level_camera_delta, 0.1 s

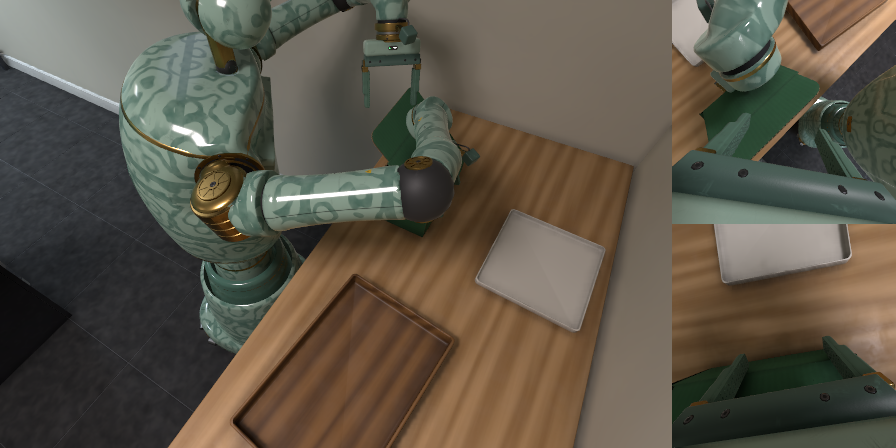R 236 715 600, 32 93 -19, -50 0 -87, 103. L 98 530 720, 1 91 -42, -100 0 -4, 90. Base. Camera 794, -3 81 59, 100 4 0

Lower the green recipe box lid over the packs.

R500500500499500499500 L486515509500501500500 B500500500
